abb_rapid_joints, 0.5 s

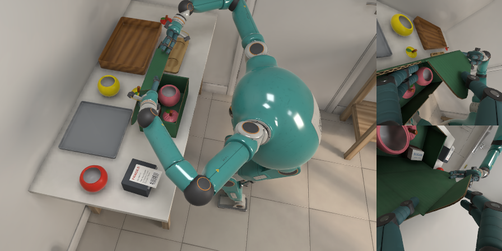R joints 110 94 -59 113 144 -41 -76, 516 -110 1070, 26 88 -39, -48 47 74, 83, tips 0 -49 145, 12 51 147, -12 50 147. L joints 121 95 -74 115 -31 37 -76, 512 104 1056, 25 -88 -40, -40 -47 79, 85, tips 0 52 145, 12 -48 147, -12 -50 146. Torso joints 332. Base. Camera 224 862 1968, 9 -56 -82, -98 -20 3
T_ROB_R: MoveAbsJ [109.6,94.4,-58.5,113.5,143.8,-41.0,-76.2], vmax, fine, tool0;
T_ROB_R: g_MoveTo 82.6;
T_ROB_R: Set_thumb [0.0,-49.1,145.4];
T_ROB_R: Set_index [11.5,51.1,146.8];
T_ROB_R: Set_middle [-11.5,50.2,146.8];
T_ROB_L: MoveAbsJ [121.3,95.5,-74.4,115.3,-31.4,37.4,-75.9], vmax, fine, tool0;
T_ROB_L: g_MoveTo 84.5;
T_ROB_L: Set_thumb [0.0,52.4,145.5];
T_ROB_L: Set_index [11.5,-48.4,146.6];
T_ROB_L: Set_middle [-11.5,-50.0,146.5];
Set_torso [331.8];
Set_base [0.0,0.0,0.0];

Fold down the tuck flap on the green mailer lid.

T_ROB_R: MoveAbsJ [101.9,96.2,-62.7,120.0,145.8,-26.1,-84.9], vmax, fine, tool0;
T_ROB_R: g_MoveTo 87.6;
T_ROB_R: Set_thumb [0.0,-54.1,145.9];
T_ROB_R: Set_index [11.5,49.6,146.3];
T_ROB_R: Set_middle [-11.5,50.6,146.8];
T_ROB_L: MoveAbsJ [114.0,97.0,-77.2,122.2,-32.4,22.7,-78.5], vmax, fine, tool0;
T_ROB_L: g_MoveTo 84.4;
T_ROB_L: Set_thumb [0.0,50.8,145.2];
T_ROB_L: Set_index [11.5,-51.8,146.8];
T_ROB_L: Set_middle [-11.5,-50.3,146.4];
Set_base [0.0,0.2,0.0];
